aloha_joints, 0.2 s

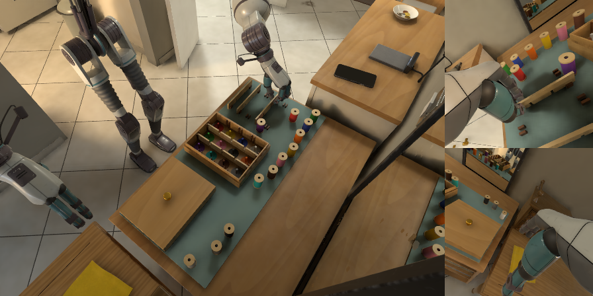R joints -9 129 -20 116 36 -9 91, 561 -531 253, 0 0 -100, 100 0 0, 119, tips 21 -14 152, 30 130 154, 6 130 155. L joints 64 51 -75 100 28 -55 63, 725 243 45, 6 0 -100, -100 0 -6, 0, tips 22 -48 152, 31 -67 154, 7 -68 154. Torso joints 544. Camera 1025 -485 899, -32 41 -85, 79 61 -1
[1.111, 0.896, -1.301, 1.750, 0.482, -0.965, 1.103, 0.00, 0.022, -0.048, 0.152, 0.031, -0.067, 0.154, 0.007, -0.068, 0.154, -0.156, 2.249, -0.350, 2.032, 0.622, -0.155, 1.587, 1.00, 0.021, -0.014, 0.152, 0.030, 0.130, 0.154, 0.006, 0.130, 0.155, 0.544]

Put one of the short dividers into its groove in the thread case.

[1.125, 0.905, -1.299, 1.767, 0.497, -0.979, 1.099, 0.00, 0.024, -0.070, 0.144, 0.029, -0.053, 0.148, 0.007, -0.059, 0.150, -0.154, 2.248, -0.351, 2.033, 0.622, -0.155, 1.587, 1.00, 0.021, -0.013, 0.152, 0.030, 0.130, 0.154, 0.006, 0.130, 0.155, 0.544]
